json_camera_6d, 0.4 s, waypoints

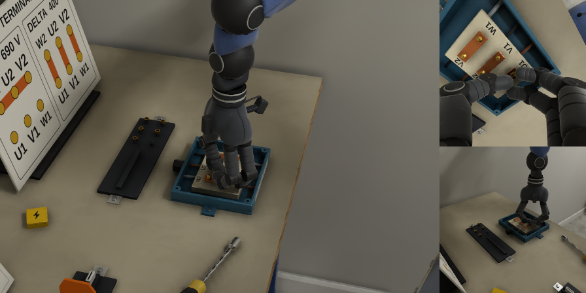R 7 61 1382, -5 81 59, 51 52 -68, 0, tips 0 -11 160, 15 13 162, -15 1 156. Base. Camera 1718, 2 -80 -60
{"arm": {"position": [0.007, 0.061, 1.382], "rotation": [0.856, -0.268, 0.441, 0.514, 0.524, -0.679], "gripper": 0.000, "thumb": [0.000, -0.011, 0.160], "index": [0.015, 0.013, 0.162], "middle": [-0.015, 0.001, 0.156]}, "base": [0.000, 0.000, 0.000]}

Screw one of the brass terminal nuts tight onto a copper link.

{"arm": {"position": [0.007, 0.060, 1.386], "rotation": [0.973, 0.183, -0.142, -0.224, 0.587, -0.778], "gripper": 0.000, "thumb": [0.000, 0.004, 0.149], "index": [0.015, -0.004, 0.152], "middle": [-0.015, -0.002, 0.153]}, "base": [0.000, 0.000, 0.000]}
